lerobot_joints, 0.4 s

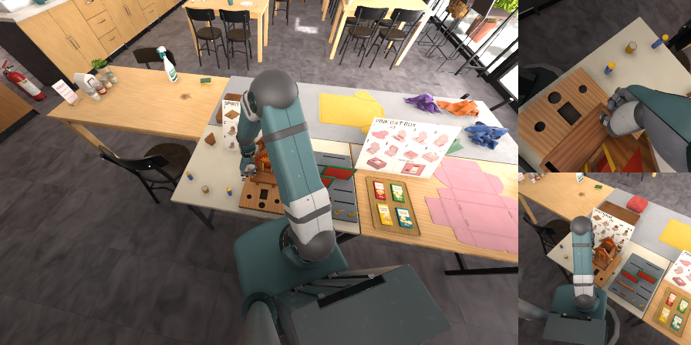R joints -8 40 113 32 -60, 450 31 117, -29 -56 -77, 26 73 -63, 0, tips 19 59 115, 23 73 99, 5 75 105. Torso joints 726. Base. Head -17 58. Camera 6 153 864, 51 -15 -85, -29 -96 0
{"j1.pos": -7.7, "j2.pos": 39.6, "j3.pos": 113.4, "j4.pos": 31.5, "j5.pos": -59.9, "grip.pos": 0, "thumb_x.pos": 19.2, "thumb_y.pos": 59.2, "thumb_z.pos": 115.1, "index_x.pos": 22.5, "index_y.pos": 73.4, "index_z.pos": 98.5, "middle_x.pos": 5.1, "middle_y.pos": 75.0, "middle_z.pos": 105.0, "t1.pos": 726.5, "forward.pos": 0.0, "left.pos": 0.0, "turn_left.pos": 0.0, "pan.pos": -17.0, "tilt.pos": 58.0}

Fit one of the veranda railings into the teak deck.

{"j1.pos": -7.8, "j2.pos": 39.7, "j3.pos": 113.4, "j4.pos": 31.4, "j5.pos": -59.8, "grip.pos": 22, "thumb_x.pos": 18.7, "thumb_y.pos": 35.5, "thumb_z.pos": 123.9, "index_x.pos": 22.5, "index_y.pos": 72.4, "index_z.pos": 98.5, "middle_x.pos": 5.1, "middle_y.pos": 73.2, "middle_z.pos": 105.1, "t1.pos": 726.3, "forward.pos": 0.0, "left.pos": 0.0, "turn_left.pos": 0.0, "pan.pos": -17.0, "tilt.pos": 58.0}
